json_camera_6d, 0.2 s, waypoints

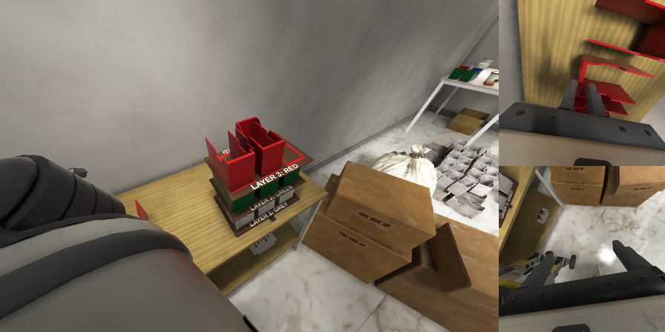R 425 260 68, 11 42 90, 96 20 -21, 110. L -571 159 552, 1 73 68, 55 57 -61, 21. Base. Head 38 43. Camera 642, 0 -73 -68
{"right": {"position": [0.425, 0.260, 0.068], "rotation": [0.271, -0.886, 0.375, 0.956, 0.202, -0.215], "gripper": 0.110}, "left": {"position": [-0.571, 0.159, 0.552], "rotation": [0.835, -0.379, 0.400, 0.551, 0.567, -0.612], "gripper": 0.021}, "base": [0.000, 0.000, 0.000], "head": [0.664, 0.751]}

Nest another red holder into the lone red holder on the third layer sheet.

{"right": {"position": [0.424, 0.260, 0.068], "rotation": [0.279, -0.884, 0.375, 0.953, 0.207, -0.222], "gripper": 0.110}, "left": {"position": [-0.571, 0.181, 0.573], "rotation": [0.834, -0.379, 0.400, 0.551, 0.567, -0.612], "gripper": 0.021}, "base": [0.000, 0.000, 0.000], "head": [0.658, 0.750]}
